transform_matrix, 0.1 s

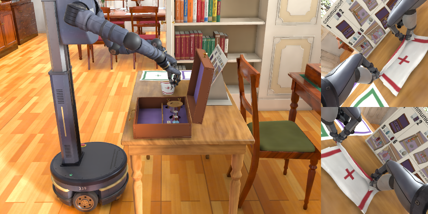R 594 -19 49, -1 0 -100, 94 35 -1, 0, tips 14 37 126, 24 50 126, 6 51 126, -10 43 56, -22 42 51. L 582 151 69, 0 0 -100, -94 33 0, 0, tips 15 -40 125, 22 -46 124, 7 -47 126, -10 -43 56, -22 -42 51. Base. Camera 500 -2034 742, 0 92 -39, 100 -1 -2
right matrix: -0.346 0.938 -0.011 0.594 0.938 0.346 -0.002 -0.019 0.002 -0.011 -1.000 0.049; gripper: 0.000; thumb: 0.014 0.037 0.126; index: 0.024 0.050 0.126; middle: 0.006 0.051 0.126; ring: -0.010 0.043 0.056; little: -0.022 0.042 0.051
left matrix: -0.334 -0.942 -0.002 0.582 -0.942 0.334 0.004 0.151 -0.003 0.003 -1.000 0.069; gripper: 0.000; thumb: 0.015 -0.040 0.125; index: 0.022 -0.046 0.124; middle: 0.007 -0.047 0.126; ring: -0.010 -0.043 0.056; little: -0.022 -0.042 0.051
base: 0.000 0.000 0.000

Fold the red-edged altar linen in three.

right matrix: -0.347 0.938 -0.010 0.593 0.938 0.347 -0.002 -0.019 0.002 -0.010 -1.000 0.049; thumb: 0.016 0.054 0.121; index: 0.023 0.044 0.124; middle: 0.005 0.044 0.123; ring: -0.011 0.043 0.056; little: -0.021 0.042 0.051
left matrix: -0.335 -0.942 -0.002 0.580 -0.942 0.335 0.005 0.151 -0.004 0.004 -1.000 0.068; gripper: 0.001; thumb: 0.019 -0.070 0.110; index: 0.019 -0.033 0.118; middle: 0.004 -0.033 0.117; little: -0.021 -0.042 0.051
